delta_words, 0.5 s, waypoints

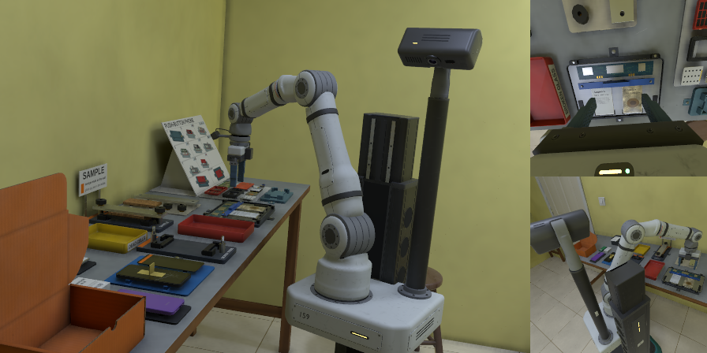R -67 387 1864, 0 100 1, 22 -1 97, 82. Base. Camera 502, 1 19 98, 100 -7 0

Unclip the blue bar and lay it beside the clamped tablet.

R left 9 down 79 near 5 cw 1 B500500500
